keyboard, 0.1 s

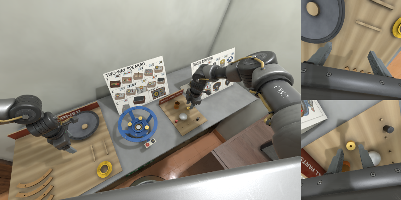R 273 705 501, 0 100 0, 26 0 -97, 37. L -402 632 215, 0 100 0, 55 0 -83, 88. Base. Camera 764, 0 79 61, 100 0 0

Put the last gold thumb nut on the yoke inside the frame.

R> f6 w1
